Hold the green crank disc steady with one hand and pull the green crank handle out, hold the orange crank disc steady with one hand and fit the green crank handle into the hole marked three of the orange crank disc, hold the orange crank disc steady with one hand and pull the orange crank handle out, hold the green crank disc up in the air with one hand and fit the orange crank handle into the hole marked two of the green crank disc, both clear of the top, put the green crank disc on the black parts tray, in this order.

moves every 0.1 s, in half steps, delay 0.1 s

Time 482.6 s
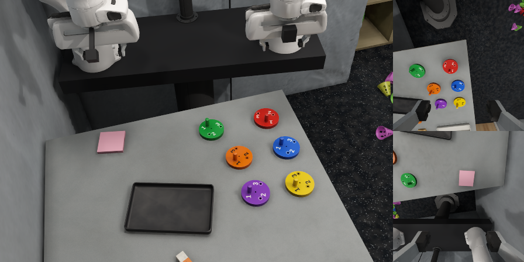C549 R428669459500600500400500494080e387591569 L544681473500600500600500506080e563592585

hold
R504504499498494500500 L496504499502496500500
R511512498496486499500 L492508500506488501495
R519520496496480499500 L486514499510482500500
R526524494494472501500 L482520498512476501492
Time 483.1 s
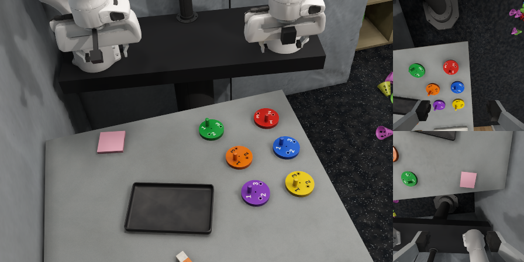C549 R430671459501600498401500485080e387591568 L542683473499600504599500514080e562591582

R529528493492466500500 L481524495514472503500
R531530493492466498500 L480522497514470503489
R531530493493466496500 L478522497514470503500
R531530493493466496500 L478522497513472505496
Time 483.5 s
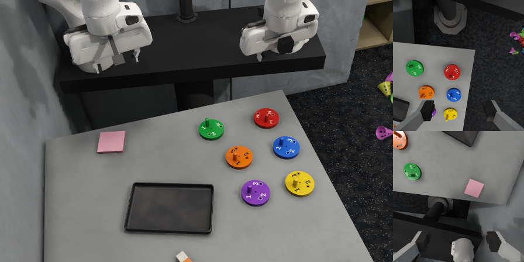C549 R437677457503600493409500459080e388591565 L537688472495599514593500537069e561591574

R531530493493466496500 L478524499513472507500
R531530493493466494500 L478524497513470507497
R528528495493466494500 L478522497513470507500
R531530493493466494500 L478522497512472509497
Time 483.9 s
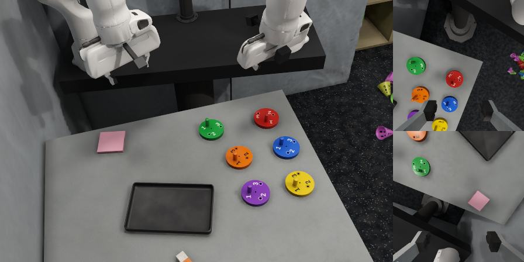C549 R444684456509599490423500436080e389591560 L532693471486597521582499557062e561591567

R532530495493466494500 L478522497510472511500
R530530495494466492500 L477522494510472511497
R531530493494468492500 L476522496510472511500
R531530493496468493500 L476522496510470511496
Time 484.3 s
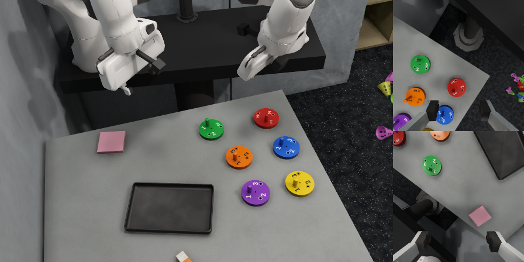C549 R451691454517598489443500418080e391592555 L527698470473593524567500574056e560592561

R530528495496466493500 L478522497509470513500
R531528493496466493500 L478522497507472512497
R532530495498466493500 L478522497507472512500
R532530495498466493500 L479522495507470512497
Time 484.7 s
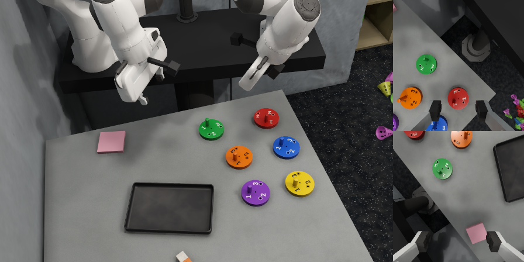C549 R458697453524597492468500405080e395593548 L522703470460589523549500587049e560593557

R530528495496466491500 L479524495505470514500
R530530495498466491500 L478524497505470514497
R530530495500468492500 L476522496505470514500
R532530495500468492500 L477522494503472515496
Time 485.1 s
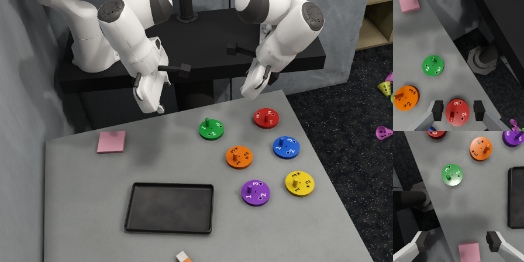C549 R464704452531595498494500400080e399595540 L517708468446583515526499596043e560593554

R530528495500466492500 L477520494503472515500
R530528495500466492500 L477520494503470515497
R530528495500466492500 L477522494501470515500
R530530495502468492500 L479522495499470514497
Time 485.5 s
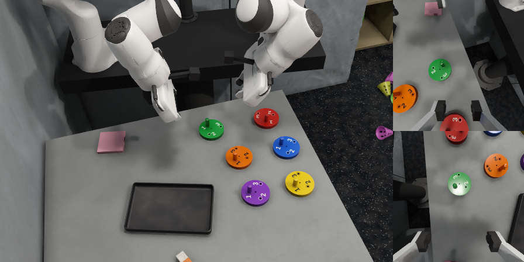C549 R471710451536593506518500402080e402598534 L513713467436577505507500600036e559594551

R530530495502468492500 L479522493499470514500
R530528495502466492500 L479524495499472514497
R528528495504466493500 L479522495499472514500
R528530495504466493500 L479520495499470514496
